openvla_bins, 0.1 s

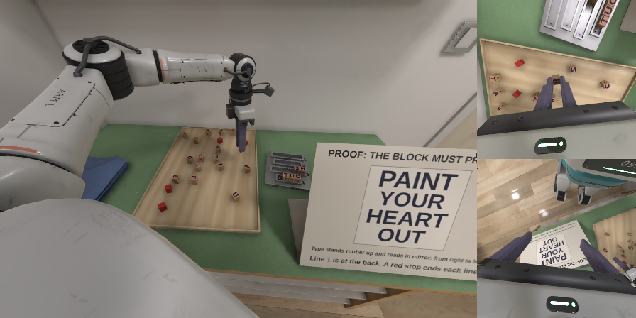R 273 22 104, 0 74 68, -83 -38 41, 128. L 8 -50 604, 0 74 67, 27 64 -72, 19. Base. Head 34 43. Camera 464, 0 -74 -68

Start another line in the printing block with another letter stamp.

128 128 128 128 128 128 255 134 118 139 128 132 133 0 128 128 128 128 128
